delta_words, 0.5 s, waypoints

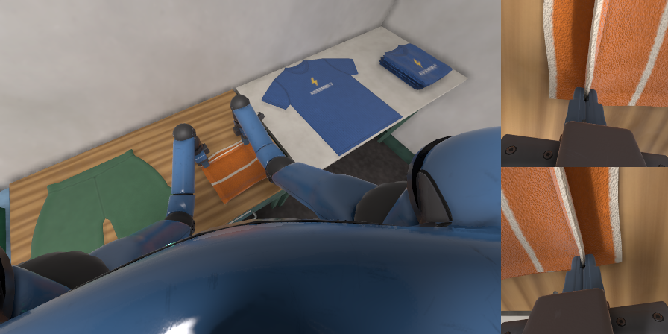R -24 746 498, 8 99 -11, -52 14 84, 5. L -211 747 373, 12 99 -5, 52 -11 -85, 4. Base. Camera 959, 0 90 43, 100 0 0

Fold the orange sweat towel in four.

R left 5 down 18 away 12 tipnear 3 tipright 2 close 5 L left 6 down 18 away 11 tipnear 6 tipright 2 close 4 B500500500
